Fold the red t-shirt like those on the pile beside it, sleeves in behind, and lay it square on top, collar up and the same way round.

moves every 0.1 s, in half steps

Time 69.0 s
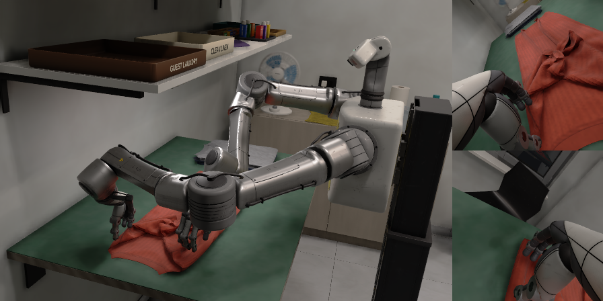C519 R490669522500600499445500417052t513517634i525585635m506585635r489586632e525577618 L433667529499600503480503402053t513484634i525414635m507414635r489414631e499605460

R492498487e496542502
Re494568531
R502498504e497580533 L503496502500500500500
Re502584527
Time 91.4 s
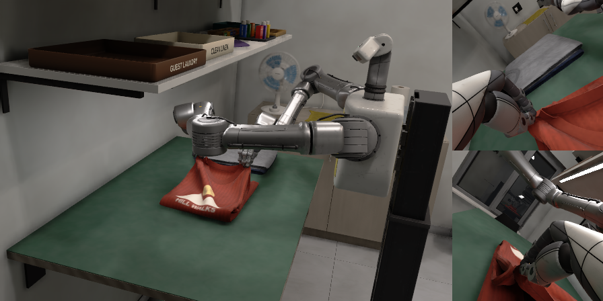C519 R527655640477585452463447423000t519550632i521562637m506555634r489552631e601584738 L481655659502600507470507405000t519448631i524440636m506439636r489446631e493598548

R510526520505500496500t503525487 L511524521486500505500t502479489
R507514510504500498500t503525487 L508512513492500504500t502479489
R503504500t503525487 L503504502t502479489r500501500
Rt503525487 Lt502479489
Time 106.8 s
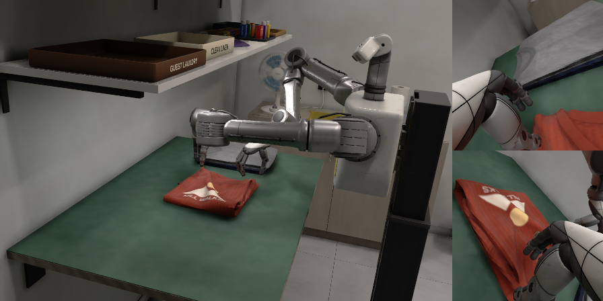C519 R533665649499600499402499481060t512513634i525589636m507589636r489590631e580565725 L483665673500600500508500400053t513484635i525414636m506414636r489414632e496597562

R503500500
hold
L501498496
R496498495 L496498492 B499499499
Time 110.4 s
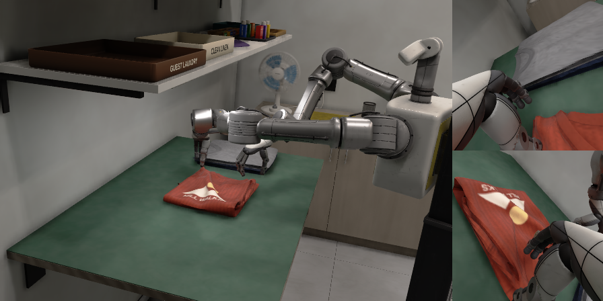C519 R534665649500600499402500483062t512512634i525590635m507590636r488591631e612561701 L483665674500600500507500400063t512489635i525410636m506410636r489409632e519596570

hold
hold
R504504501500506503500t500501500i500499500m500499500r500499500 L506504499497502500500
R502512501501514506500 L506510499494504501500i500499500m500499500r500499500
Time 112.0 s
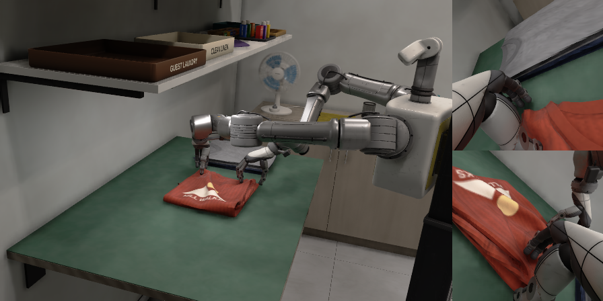C519 R533675650489599500401489506061t512513634i525589635m507590636r489590631e612578706 L484675674500600491501491400067t512491635i525407636m507407635r489407632e521601577

R503514502 L504512501
R504510501e497508498 L503510500
R503508500 L503508500t500500499
R501506498 L503506500
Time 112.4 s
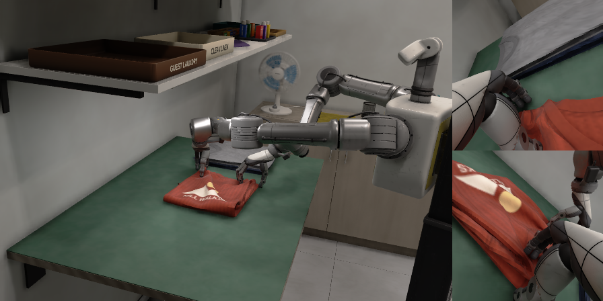C519 R533677651489599500401489506061t512512634i525589635m507590636r489590631e612580706 L484677674500600490501490400067t512491634i525407636m507407635r489407632e522603578

R503506500 L503504500
Rm500499500
hold
Rm500499499
Rt500501500i500498500m500498500r500498500 Lt500497500i500501500m500502500r500501500
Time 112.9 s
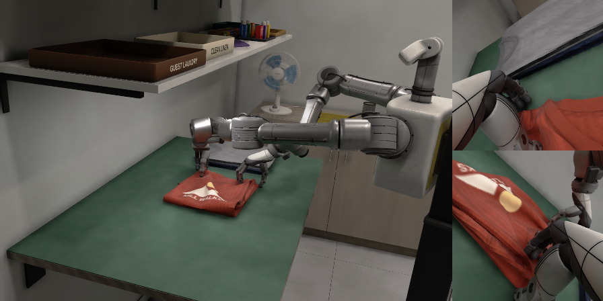C519 R533677651490599500401490506060t512513634i525589635m507589635r489590631e611580705 L484677674500600491501491400068t512491633i525408636m507408635r489407632e522603578

R501504498501500506500t500503500r500496500 L502504497t500496501m500501500r500504500
R500504500t501512499i500494500m500497500r500494500 L504504495t501490500i499504500m500503500r500506500
R500504500501502506500t502523497i499488499m500494499 L502504494497500500500t501482499i499509499m500505499
R497504500t503534493i499483497m500491498r500497500 L502504494t501480498i499511499m500506499
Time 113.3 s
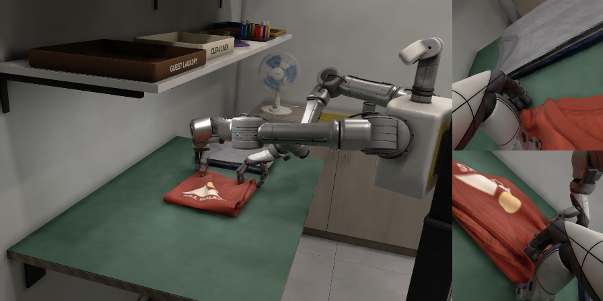C519 R533677651488599501401488506048t514520634i524583635m507586635r489584631e612581706 L484678673500600490501490400060t513486634i525409635m506410635r489412632e522603578

R496504499499500504500t502528493i499484497m500489498r500495500 L504504495t502472495i499517498m500509499r500504500
R498500499499500504500t500512497m500490499r500493500 L504502495498500499500t501479496m500508499r500506500
R500498500t498497502i500496500m500494500r500490500 L505502496t500489499i500505500m500506500r500508500
R500500503500500503500t497493503i501499501m500496501r500492500 L504502498497500500500t499500501i501498501r500507500
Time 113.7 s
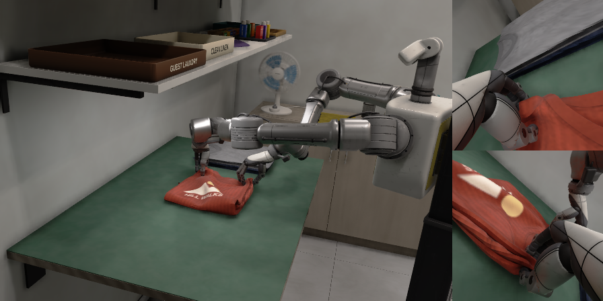C519 R531678650485599501401485506014t517541630i524569633m507574634r489575631e612584706 L484678672500599488501488401029t516468632i524425634m506420634r489419632e522603577

R499500502t497491503i501502501m500500501r500497500 L502502497t498505501i501496501r500503500
R499498502500500503500t497489503i501505502m500501501r500502500 L504502495t498508502i501497501m500500501
R500500500499500504500t498487503i501508502m500504501r500505500 L503502492497500500500t498510502i500498501r500498500
R500500500t498491502i500505501m500502501r500502500 Lt499507502i500500501r500500499
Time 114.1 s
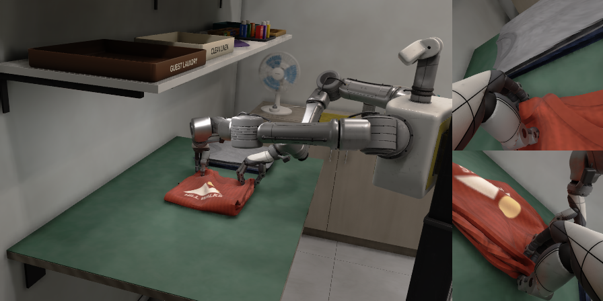C519 R531678651483598501402483506026t516532633i525573635m507575634r489575631e612585707 L484678672500599487501487401035t515472633i525421635m506420635r489421632e522602578

R500500500500500503500r500501500 L502502494t499502501r500502500
R498502499500500503500t499496501i500499500r500498500 L503504492497500500500t500495499i500503499m500502499r500505500
R498502499499500504500t500499500r500496500 L502504491496500499500t501488497i500508498m500504499
R499504502499500504500t500505499i500497499m500499499r500495500 L502504491496500499500t501483496i499512498m500506499r500503500
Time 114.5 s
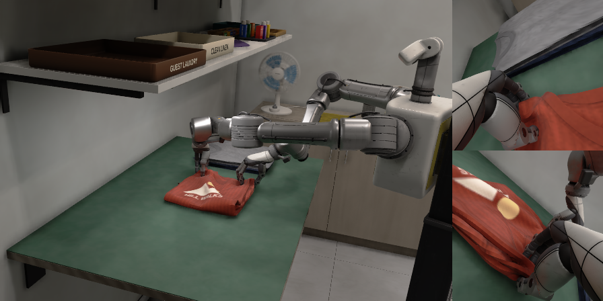C519 R530677651480598501402480506030t515529634i525575635m507576635r489574631e613586708 L484678671500599485501485401028t516468632i525425634m506422634r489425631e522602578

R497504500501500506500t501514497i499493498m500497499 L502502494494500501500t502476492i499514497m500508498
R497504500501500506500t502522494i499489497m500495499 Lt502477492i499513497m500508498r500502500
R497502500501500506500t502526490i499486496m500493498 L502502497497500500500t501481493i499511497m500507498r500504500
R500500500501500506500t501520492i499488497m500493499r500498500 L504500495494500501500t500488496i499509498r500504500
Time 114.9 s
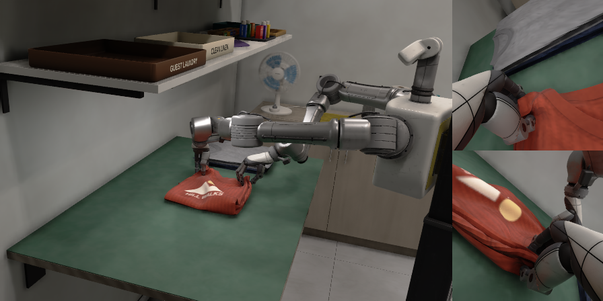C519 R529678651477597502403477506004t519548629i524566633m507570633r489571631e613589708 L484678670500598482501482402006t518453629i524433633m507429633r489428631e522602578

R498500499t500514494i499489497m500494498r500497500 L502500494494500501500t500489496m500505499r500504500
Rt500513495m499494499r500497500 L502500494494498501500t500488495i499511497m500506499r500504500
R500500500t500515494i499488497m499494499r500496500 L504500495493498500500t500488496
R498500499t501515494i499487496m500494499 L504502495493500500500t500486494i499512496m499507499r500503500
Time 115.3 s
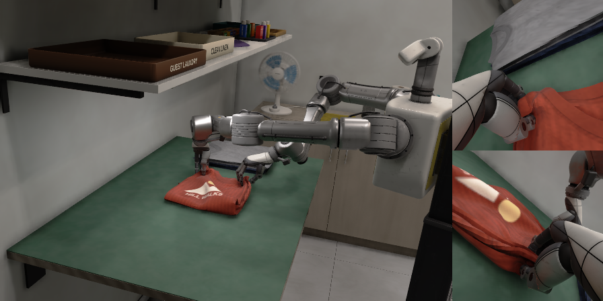C519 R529678651476597502403476506002t519548630i524566634m506567634r489567631e613590708 L484678669500597477501477403004t518452630i524433634m507431633r489432631e522601580

R497500500t501516493i498486496m500493498r500497500 L502502494t501484493i499513496m499507499
R497500500t501517492i498485495m500493498r500497500 L500504493497500500500t501484492i499514495m499507498r500502500
R497500500t501518492m500493498 L500504493t501483492i498515495m500507498r500502500
Rt501519491i499485494r500498500 L500504493t501482492m500507498r500502500
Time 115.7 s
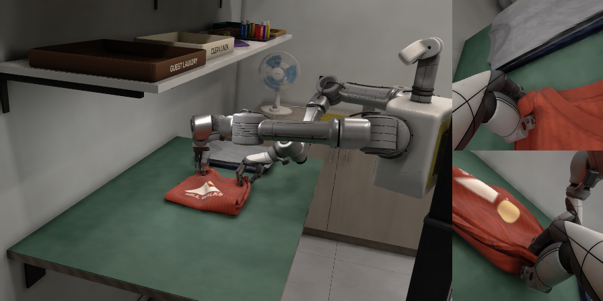C519 R528678651476597502403476506002t518548630i524565635m506566634r489564631e613590708 L484678668500597476501476403003t519452630i525434634m506433634r489434632e522601581

R497502500t501519491m500493497r500498500 L502504491t501482492
R496502502t501520491i498484494 L502504491t501482492i498516495m500508498r500502500e501500506
R496500502t501520491 L500504490t501482491e501498506
R496500502t501520491 Lt501481491i498517494r500502500
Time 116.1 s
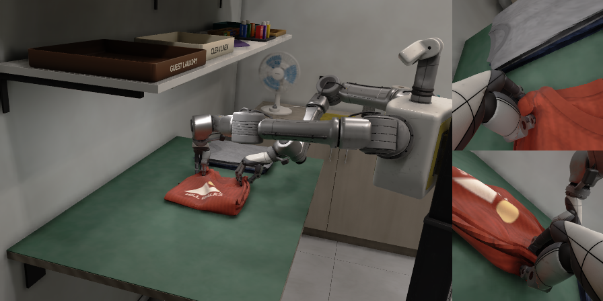C519 R527678651476597501403476506001t518548630i524565635m507566634r489563632e613590708 L484677668500597476501476403002t519452630i524434635m507433635r489436632e522600580

R497502500t501520491m499492498r500498500 Lt501480491i498517494m499509497r500502500
Rt501520491 L500506493t501480491
Rt502520490i498483494m500492497 Lt502480491i498518494r500502499
Rt502521490m500492497 Lt502480490
Rt502521490i498482493 Lt502480490m500509496
Rt502521490r500498499 Lt502479490i498519493m500510496r500502500
Rt502521490m500491497 Lt502479490
Rt502521489i499482493 Lt502479490
Rt502521489 Lt502479489
Rt502521489 Lt502479489
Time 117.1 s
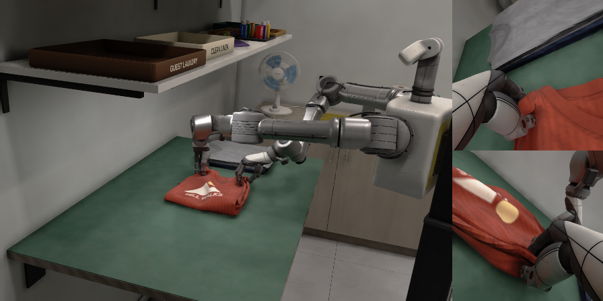C519 R527678651476597502403476506001t518548631i525565635m506565635r489562632e613590708 L484677668500597476501476403002t518452631i525434635m507434635r489439632e522599580

R500502500t502521490e494498498 Lt502479489
R501496498t502521490 L503500490500500500500t502479489
R501488496501498498500t502522489m500491496 L502492487504500498500t502479490
R502480494502498497500t502522489 L501484486507498498500t502479489
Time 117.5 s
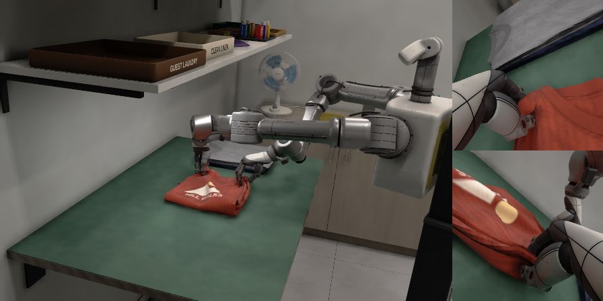C519 R527677650476597502403476505001t518548631i525565635m506565635r489562632e612588707 L484677667501597478501478403002t518452631i525434635m507434635r489439632e521599578

R503474492502500497500t502522489 L502476487510498497500t502478489
R503470492502500497500t502522489 L505470486511498498500t502478489
R504468491504498495500t502522489 L505468486512498497500t502478489
R506466492505498496500t502522489e492456484 L505466486512498497500t502478489r500501500
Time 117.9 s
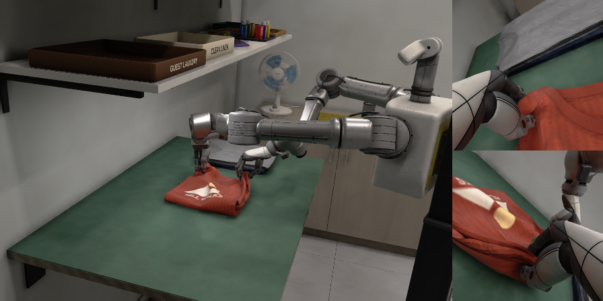C519 R527672649479598503402478505001t518548631i525565635m507565635r489562632e611581705 L484672664502599485502485401002t518452631i525434635m507434635r489439631e519597569

R506468492505498496500t502522489 L504464485512498497500t502478489
R504466491504498495500t502522489 L504464485514498495500t502478489
R504464491504498495500t502522489 L505466486514498495500t502478489
R504466491504498495500t502522489 L505468486512498497500t502478489
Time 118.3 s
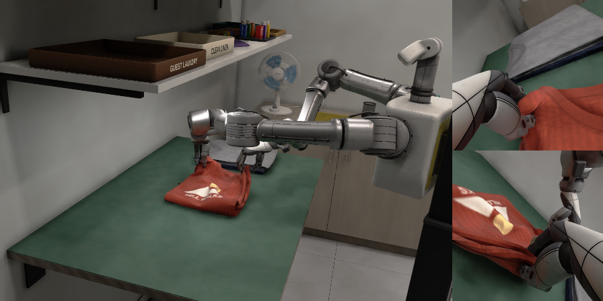C519 R528664647482598507402482502001t518548631i525565635m507565635r489562632e610572702 L485664661506600496503496400002t518452631i525434636m507434635r489440632e518595560

R503468492504498495500t502522489 L504468488512498497500t502478489
R505470494502498497500t502522489e498464483 L504468488512498497500t502478489
R506472492502498497500t502522489 L506472489511498498500t502478489
R505474494502498497500t502522489 L504476491510498497500t502478489
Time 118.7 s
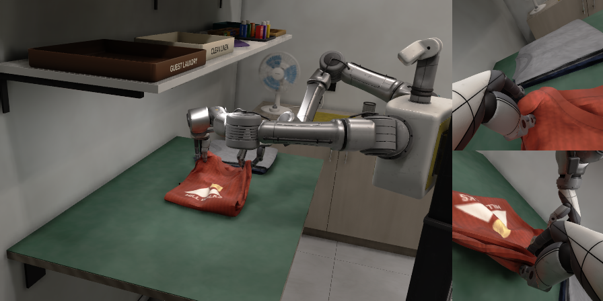C519 R529658645485598509401485500001t518548631i525565635m507565635r489562632e610563698 L485658659507600505505505400002t518452631i525434636m507434635r489440632e518594552

R504478495t502522489 L503480492507498498500t502478489e500494490
R502486497503500500500t502522489 L504486495504500498500t502478489
Rt502522489 Lt502478489
R504498501500500500500t502522489 Lt502478489
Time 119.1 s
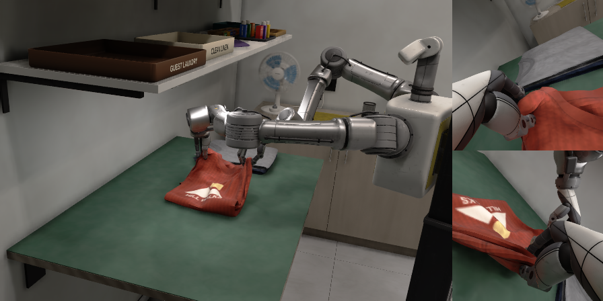C519 R529655645486598510401486500001t518548631i525565635m507565635r489562632e610560697 L485655658508599509505509401001t518451631i525434636m507434635r489440632e518592550

Rt502522489 Lt502478489
R503498500t502522489 Lt502478489
Rt502522489 L504496501t502478489
Rt502522489 L504496501t502478489
Rt502522489 L506496502t502478489
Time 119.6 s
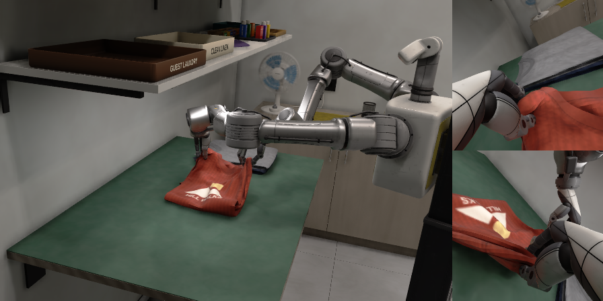C519 R529655645486598510401486500001t518548631i525565635m507565635r489562632e610560697 L485655658509599509505509401001t518451631i525434636m507434635r489440632e518592550

Rt502522489 Lt502478489
Rt502522489 Lt502478489
Rt502522489 Lt502478489
Rt502522489 Lt502478489
Rt502522489 Lt502478489
Rt502522489e501514506 Lt502478489
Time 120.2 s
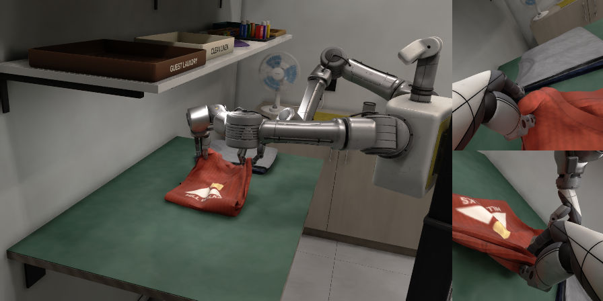C519 R529655645486598510401486500001t518548631i525565635m507565635r489562632e610560697 L486655659509599509505508401001t518451631i525434636m507434635r489440632e518592550

Rt502522489e509548532 Lt502478489
Rt502522489e512582547 Lt502478489
Rt502522489e514598548 Lt502478489
Rt502522489e514604541 Lt502478489
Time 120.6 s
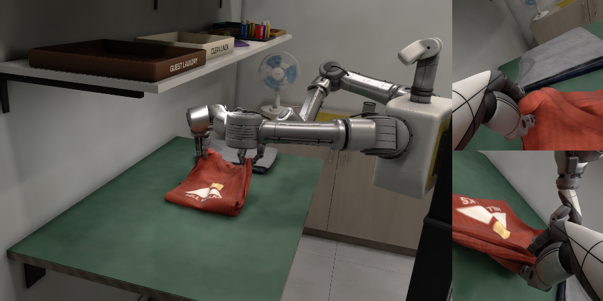C519 R529655645486599510401486500001t518548631i525565635m507565635r489562632e612574705 L486655659509599509505508401001t518451631i525434636m507434635r489440632e517593550

Rt502522489e516612535 Lt502478489
Rt502522489e516616522 Lt502478489
Rt502522489e518616513 Lt502478489
Rt502522489e517622501 Lt502478489
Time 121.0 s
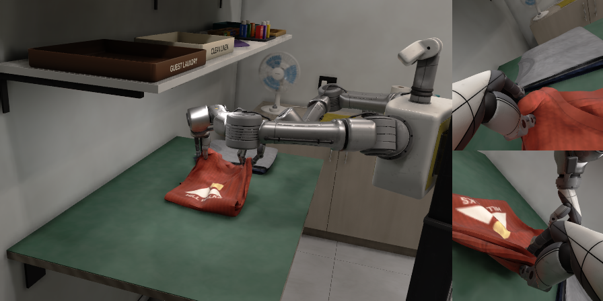C519 R529655645486599510401486500001t518548631i525565635m507565635r489562632e616598710 L486655659509599509505509401001t518451631i525434636m507434635r489440632e518593550

Rt502522489e516618489 Lt502478489
Rt502522489e515618477 L504498501t502478489
Rt502522489e515620464 Lt502478489
R504496498t502522489e512598461 L504494498503500500500t502478489
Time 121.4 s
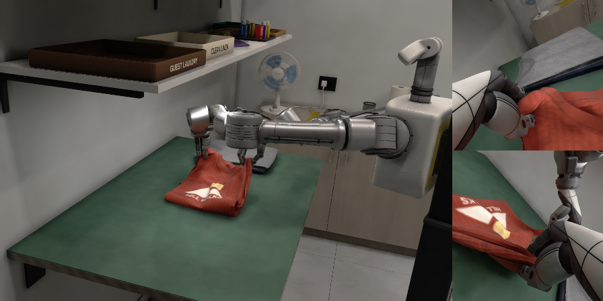C519 R529655645486599510401486500001t518548631i525565635m507565635r489562632e619624706 L486655659509599509505509401001t518451631i525434636m507434635r489440632e517592550

R509488492503498500500t502522489e501546473 L508486489507498498500t502478489
R514480485506498499500t502522489 L512478481510498497500t502478489
R516476482506498499500t502522489 L514476478512498497500t502478489
R515474484506496499500t502522489 L515476477514496495500t502478490
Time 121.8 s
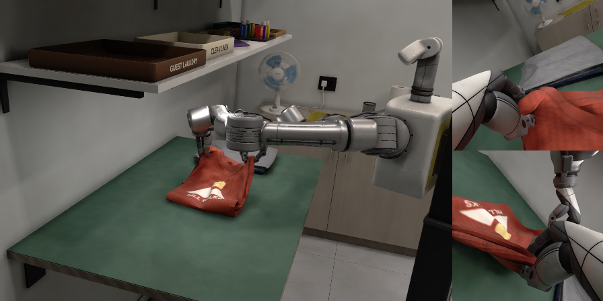C519 R531651642487598513401487498001t518548631i525565635m507565635r489562632e619629702 L488651655511598517508516402001t519451631i525434636m507434635r489440632e518592543

R517472485506494499500t502522489 L517474478515496494500t502478490
R520472487507496498500t502522489i497482493 L517472481516496495500t502478489i498520492
R521472489507496498500t502522489 L519474479515494497500t502478489m499511496r500501500
R521470489506494499500t502522489 L519470479514494495500t502478489
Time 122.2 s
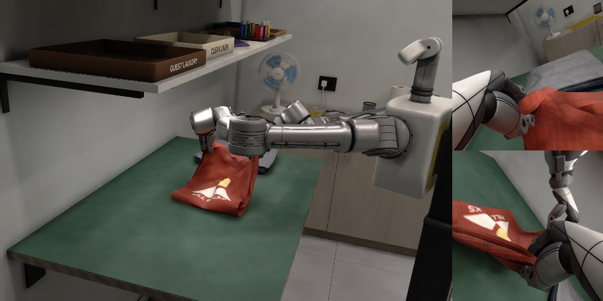C519 R535646639487598517401488493001t518548631i524565635m507565635r489561632e616625702 L491645651513595529512528405001t519451631i526434636m506433636r489440632e519591533

R522468491506492499500t502522489 L521470479514494495500t502478489
R523470493505492496500t502522489 L522470481514494495500t502478489m500512495
R525468494505492496500t502522489 L523470483514494495500t502478489e509488469
R525466497507492498500t502522489 L523468483514492498500t502478489
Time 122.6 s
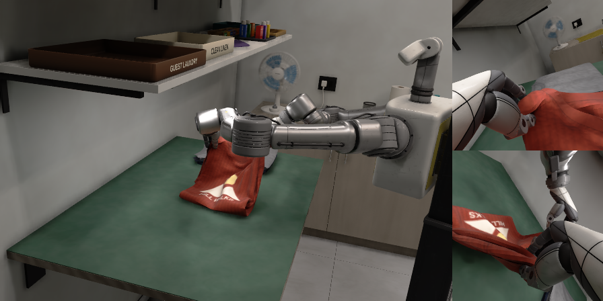C519 R539639638487597520401490487001t518548631i524565635m507565635r489561632e615621703 L495639647514591539518537409001t519451631i526434636m506433636r489440632e522588524

R528466499507492498500t502522489 L525466484514490498500t502478489
R530466503507490498500t502522489 L525466487512490497500t502478489
R531464509508488499500t502522489 L528468489512488497500t502478489
R533464513507488500500t502522489 L533468493514488498500t502478489
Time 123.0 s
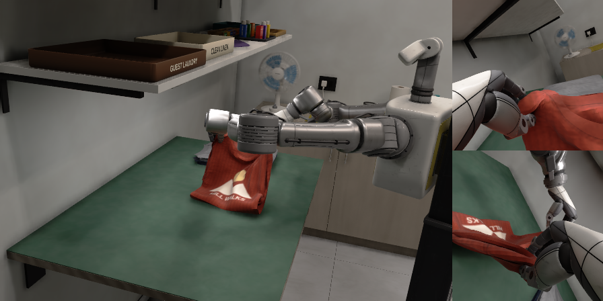C519 R545632639486596525403492479001t518548631i524565635m507565635r489561631e615615706 L500631644511586549526545415001t519451631i527434636m506433636r489440632e525584516

R535464514506486499500t502522489e515470527 L539468495514488498500t502478489
R534464518507484498500t502522489 L539468495511486498500t502478489
R534464521507484498500t502522489 L536466495513484500500t502478489
R535464524506484499500t502522489 L535464497513484500500t502478489
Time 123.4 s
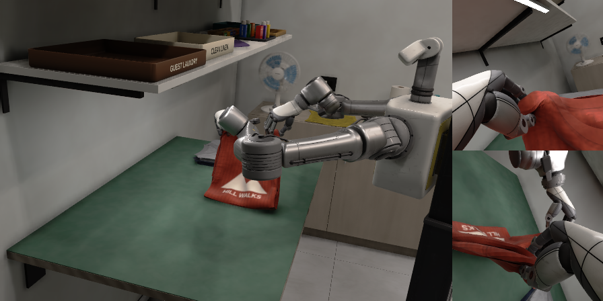C519 R551625643484595528405493468001t518548631i524565635m507565635r489561631e619609712 L507625643507582557534551421001t519451631i527434636m506433636r489440632e528597508

R533464525507484500500t502522489 L534466498508484499500t502478489
R532464527507484500500t502522489 L533466500504482501500t502478489
R529464527506484499500t502522490 L533464503504482501500t502478489
R528464529504484498500t502522490 L532464504500484500500t502478489
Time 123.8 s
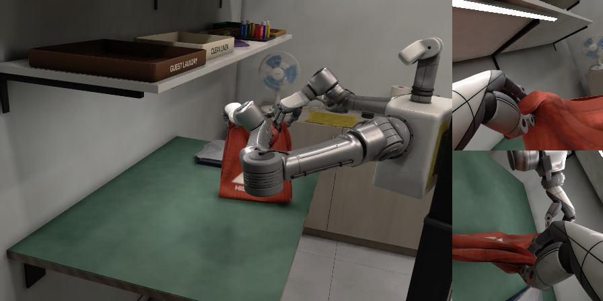C519 R558617649480593531411495455001t518548631i524566635m507565635r489561631e626604719 L514616643498579561546555430001t519451631i527434636m506433636r489440632e530608508

R529464532503484500500t502522489r500498500 L531462506497484500500t502478489
R527462533503482500500t502522489i498481493 L533460510494484501500t502478489
R528462536503482500500t502522489 L533460513491482498500t502478489
R527462538502484501500t502522489 L533460513490482497500t502478489e476470552
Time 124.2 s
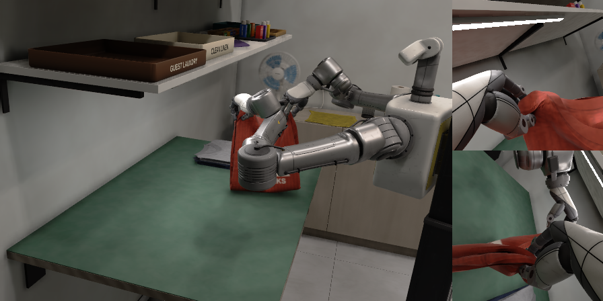C519 R564609657475592530418496443000t518549631i524566636m507565635r489561632e635599726 L520608645491582556555551434001t519451631i527434636m506433636r489440632e526606514

R525464539502484501500t502522489i499480492 L533462515490484497500t502478489e476468555
R524464541503482500500t502522489 L534464518490484497500t502478489e476468565
R525468544504482501500t502522489m499490496 L533466520487484498500t502478489
R522472544502484501500t502522489r500498499 L533468520487484498500t502478489
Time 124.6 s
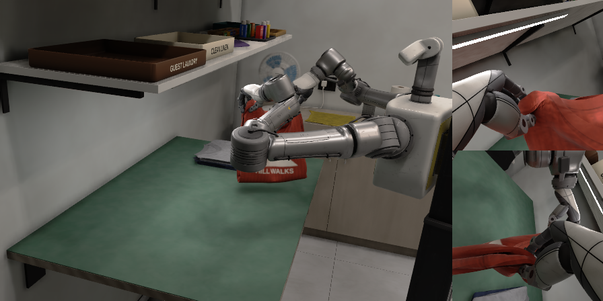C519 R568602666470591528426497433000t518548631i526565636m506565635r489561632e646595732 L526601649487587548564544437001t519451631i527434636m506434636r489440632e521599527

R522474544502486501500t502522489 L533472523488486496500t502478489
R521478541503488500500t502523489 L532476524490486497500t502478489r500501500
R520482540503488500500t502523489 L528480526490486497500t502478489
R519484542502488501500t502523489 L525482527491488496500t502477489
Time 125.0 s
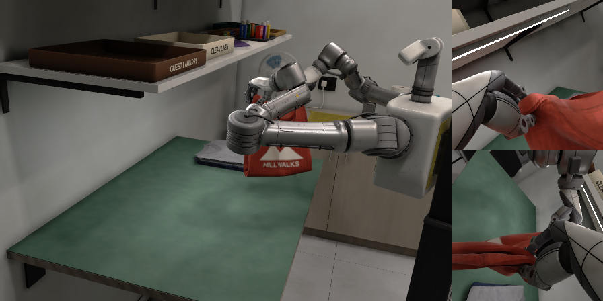C519 R572597676467591527433498426000t518548632i526565636m506565635r488560632e656593736 L532597655485591539572537442001t519451632i527434636m506434636r489441632e518592544

R519486545500488500500t502523489 L527484528491490496500t502477489
R519488542500490500500t502523489 L528486529492490497500t502477489
R519488542502490501500t502523488 L528486529492490497500t502477488i495520492
R519488542502490501500t502523488 L525486529492490497500t502477488m500512495
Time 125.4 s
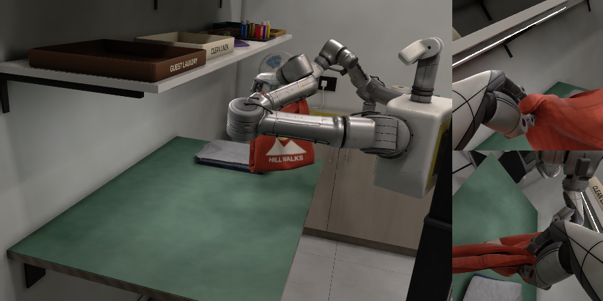C519 R575595686464590524439498420000t518549632i526565636m506565635r488560632e666593739 L538594661485593533578531445001t518451632i526434636m506434636r489441632e518587559

R517488541502492501500t502523488 L524488531494490495500t502477488
R516490542501492498500t502523488 L524488531494490495500t502477488e511472558
R516492542501492498500t502523488 L523490530494492495500t502477488e514458548
R515490539502492501500t502523488 L523490530494492495500t502477488e516448542
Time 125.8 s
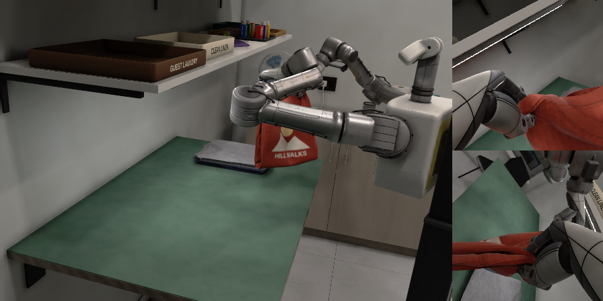C519 R578593695463590523445498417000t518549632i526565636m506565635r488560632e673593740 L543593668487596527583525449001t518451632i525434636m507435636r489441632e520580571

R514492538502492501500t502523488 L521490531494494495500t502477488e516444535
R514492538503494500500t502523488 L520492530494494495500t502477488e517448533
R514494538501494498500t502523488 L518494529495494496500t502477488e519452532
R513496535500494500500t502523488 L517492528495494496500t502477488e518458529
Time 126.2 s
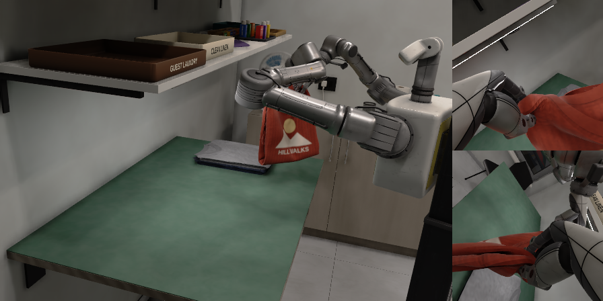C519 R581592704461590521449498414000t518549632i526565636m506565635r488560632e679593741 L547592675489597521586520453001t518451632i525434636m507435636r489441632e524568579

R512496534500496500500t502523488 L517492528495494496500t502476488e519474537
R510494533502496501500t502523488 L517494528496496495500t502476488e518484536
R510496530t502523488 L515496527496496495500t502476488e518476529
R509498524501496498500t502523488 L510498520497496498500t502476488i497521492e517470521
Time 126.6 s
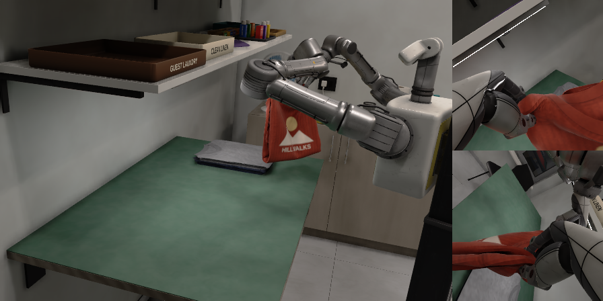C519 R583592712460589520452498412000t518549632i526565636m506565635r488560632e683594741 L550591682492598517588515455001t518451632i525434636m507435636r489441632e528562586

Rt502523488 L506496509t502476488e510482510
R502496501t502523488 Lt502476488r500501500e503496502
Rt502523488 Lt502476488
R499498494t502523488 Lt502476488m499512495
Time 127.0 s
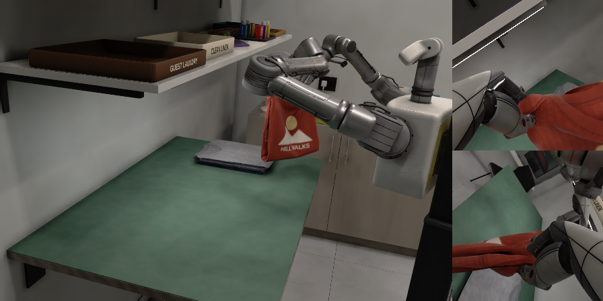C519 R584592713460590520453499412000t518549632i526565636m506565635r488560632e683594741 L550591683492598517588515455001t518452632i526435636m507435636r489442632e529559587

R501498496t502523488 Lt502475488
Rt502523488 Lt502475488
Rt502523488 L501500496t503475488
Rt502523488 L498500493t503475487
